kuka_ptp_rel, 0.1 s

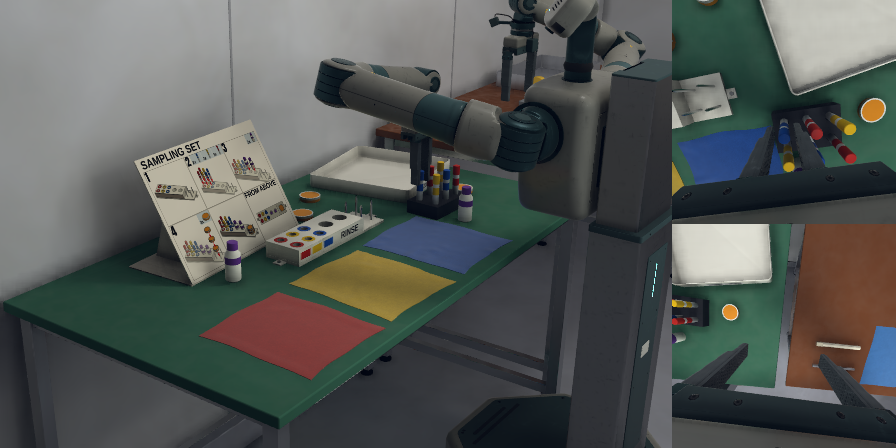R joints 105 75 -73 122 -69 114 -129, 419 -430 258, 0 0 -100, 0 -100 0, 128. L joints 102 15 -99 115 98 -80 98, 471 -15 95, -1 0 -100, 0 -100 0, 35. Torso joints 613. Base. Camera -820 2006 899, 57 -73 -36, -79 -62 1

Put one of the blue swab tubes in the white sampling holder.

; hold
